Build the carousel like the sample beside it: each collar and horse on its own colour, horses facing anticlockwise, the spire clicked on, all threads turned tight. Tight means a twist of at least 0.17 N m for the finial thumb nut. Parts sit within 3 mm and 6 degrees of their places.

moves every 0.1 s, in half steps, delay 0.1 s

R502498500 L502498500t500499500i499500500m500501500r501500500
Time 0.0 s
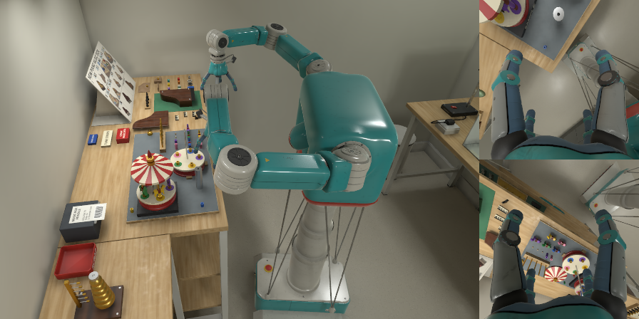C541 R474687587500600500497500400126t500427623i572500623m500572623r428500623e533645627 L479685476500600501503499600126t500573623i573500623m500427623r427500623e494641405

L502496500t500491500i491500500m500509500r509500500
Lt500488500i488500500m500512500r512500500
Lt500489500i489500500m500511500r511500500
Lt500491500i489500500m500511500r511500500
Lt500494500i489500500m500511500r511500500
Lt500495500i489500500m500511500r511500500
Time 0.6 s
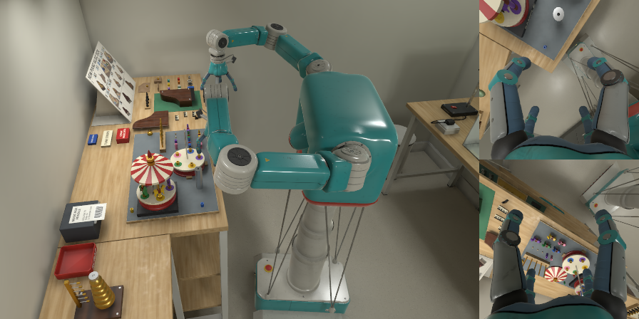C541 R474687587500600500497500400126t500427623i572500623m500572623r428500623e533645627 L479685476500600501503499600106t500560623i560500623m500440623r440500623e494641405

Lt500495500i489500500m500511500r511500500
Lt500494500i489500500m500511500r511500500
L502496500t500493500i489500500m500511500r511500500
L504494500t500492500i488500500m500512500r512500500
Lt500491500i488500500m500512500r512500500
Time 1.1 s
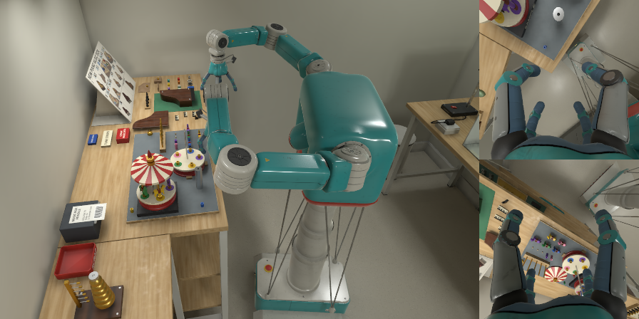C541 R474687587500600500497500400126t500427623i572500623m500572623r428500623e533645627 L479685476500600501503499600084t500552624i545500624m500455624r455500624e494641405

Lt500491500i488500500m500512500r512500500
Lt500489500i487500500m500513500r513500500
Lt500488500i488500500m500512500r512500500
Lt500487500i494500500m500506500r506500500
R502492500 L502494498t500487499i495500499m500505499r505500499
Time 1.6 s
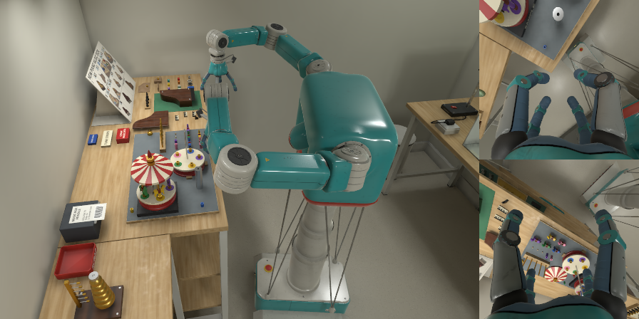C541 R474687587500600500497500400126t500427623i572500623m500572623r428500623e533645627 L479685476500600501503499600050t500536624i527500624m500473624r473500624e494640405

R502482500e500492500 L502482498t500495498i492500497m500508497r508500497e500490500
R502468500e498482500 L502468500t500485493i476500488m500524488r524500488e500478500
R502456498e498474500 L502456500t500498499i497500499m500503499r503500499e500468502
R502452498e498470500 L504452500t500489496i487500494m500513494r513500494e500464502
R502454498e498466500 L504454500t500484493i483500489m500517489r517500489e500462502
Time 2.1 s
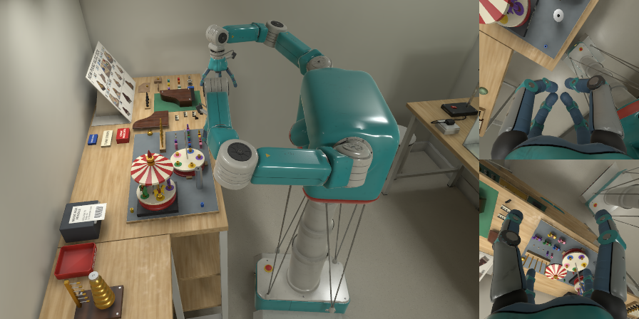C541 R474681587500600500497500400126t500427623i572500623m500572623r428500623e533641627 L479678476500600501503499600015t500519619i510500617m500490617r490500617e495636405

R502454500e500464500 L502454500t500504502i507500503m500493503r493500503e500460500
R502456500e500464500 L502456500t500508505i515500507m500486507r485500507e500462500
R502458500e500464500 L502458500e500464500
R502460500e500466500 L502460500e500464500
R502458500e500466500 L502458498t500501501m500496501e500464500
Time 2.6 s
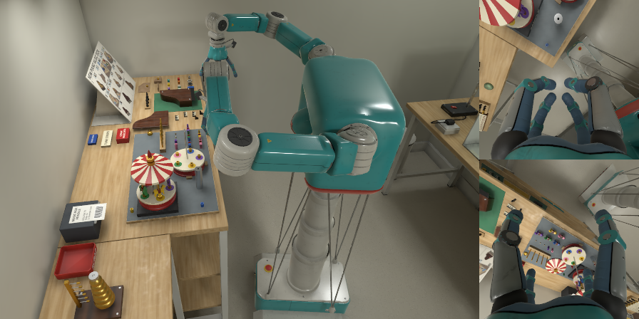C541 R474669587500600500497500400126t500427623i572500623m500572623r428500623e532631626 L480667476500600501503499600026t500521622i518500622m500482622r482500622e495625405

R502458500e500466500 L502458498e500464500
R502462500e500470500 L502462500e500466500
R502466500e498472500 L502464500e500468500
R502470500e500474500 L502470500e498472500
R502480498e500480502 L502480500e498480500
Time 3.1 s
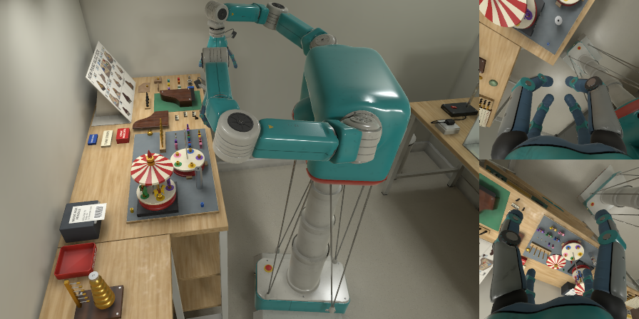C541 R474659587500600500497500400126t500427623i572500623m500572623r428500623e532622626 L479657476500600501503499600030t500522623i522500623m500478623r478500623e495616405

Re498494500
hold
hold
L502496500
hold
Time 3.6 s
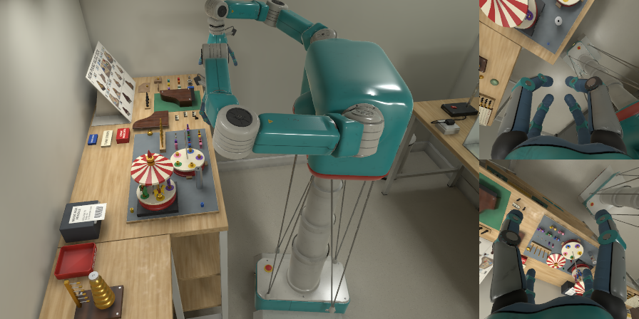C541 R474658586500600500497500400126t500427623i572500623m500572623r428500623e532620626 L479655476500600501503499600030t500522623i522500623m500478623r478500623e494613405

B500500498
B500500490
R502496500 B500500479
R506496503 B500500467
L504496502 B500498458
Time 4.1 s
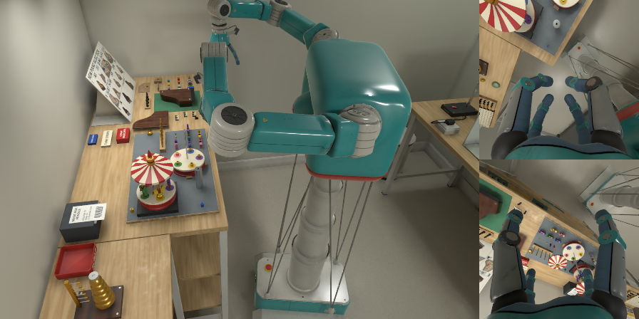C541 R477657590500600500493500400126t500427623i572500623m500572623r428500623e536620627 L479655479500600501507499600030t500522623i522500623m500478623r478500623e492613407

B500497450
R500498502 B500495443
L500498502 B500494435
B500492429
B500489427
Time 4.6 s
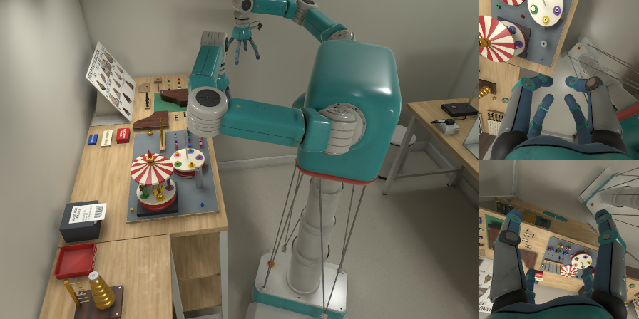C541 R501657608500600500472500404126t500427623i572500623m500572623r428500623e564620632 L478655499500600501528499596030t500522623i522500623m500478623r478500623e477613425

B500486425
R500498500 B501484423
L500498502 B502482422
B503479428
B503476436
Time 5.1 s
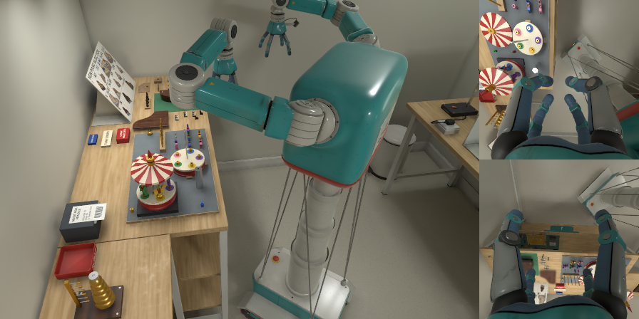C541 R538657624500600500445500416126t500427623i572500623m500572623r428500623e605620628 L485654527501600501555499584030t500522623i522500623m500478623r478500623e461613455

B502474442
B501472450
B501470453
B501468458
L500498500 B501466472
